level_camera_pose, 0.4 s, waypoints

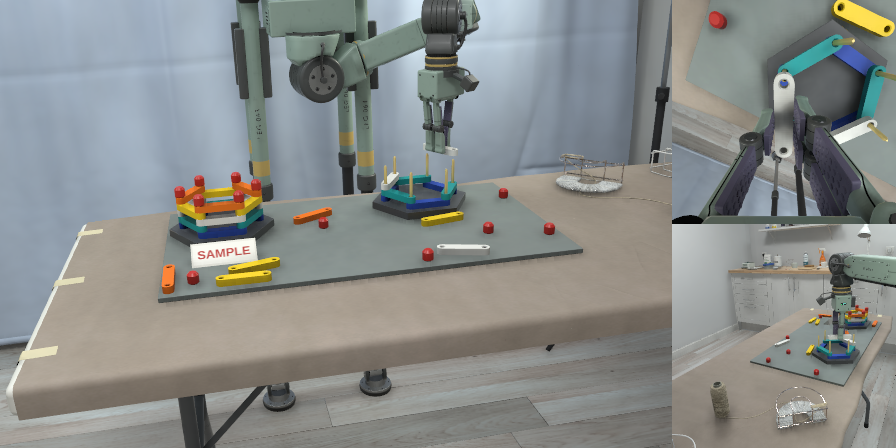R 197 342 1343, 0 100 0, -76 0 -65, 17. Base. Camera 470, -2 36 93, 100 4 0
R549586586500600500424500435017 B500500500

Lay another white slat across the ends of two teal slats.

R549589586500600500424500435000
